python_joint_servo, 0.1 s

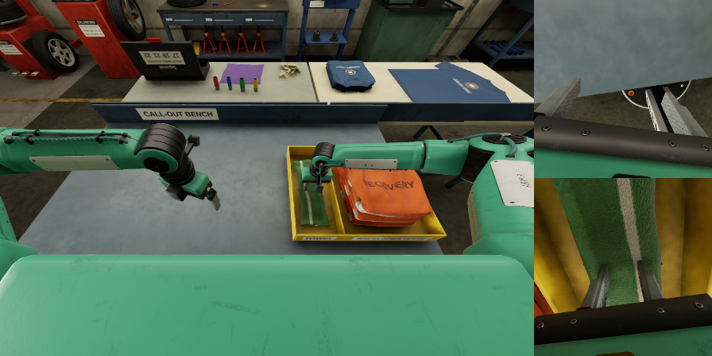R joints 76 41 -108 104 -108 67 68, 520 -189 836, 0 1 -100, 0 100 1, 38. L joints 87 55 -92 142 84 -89 67, 360 198 1040, 0 0 -100, -34 -94 0, 110. Torso joints 718. Base. Head 0 56. Camera 126 0 1497, 56 0 -83, 0 -100 0
right.servo_j([1.324, 0.716, -1.877, 1.814, -1.887, 1.165, 1.189])
right.gripper.move(0.038)
left.servo_j([1.511, 0.954, -1.613, 2.473, 1.475, -1.545, 1.170])
left.gripper.move(0.110)
torso.move(0.718)
base.move(0.000, 0.000, 0.000)
head.move(0.001, 0.976)

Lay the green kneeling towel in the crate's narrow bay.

right.servo_j([1.321, 0.715, -1.878, 1.811, -1.889, 1.163, 1.188])
right.gripper.move(0.040)
